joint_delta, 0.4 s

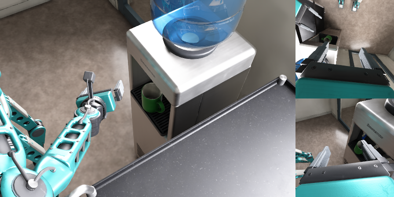R joints 35 92 -79 133 -27 3 -113, 335 -213 954, 51 68 -52, 86 -45 25, 94. L joints 118 14 -84 97 -61 98 -93, 347 -11 1218, 0 0 -100, 0 100 0, 94. Torso joints 263. Camera 152 -746 1705, 30 48 -82, 85 -53 0

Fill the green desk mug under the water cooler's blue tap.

R467410497445515369573500
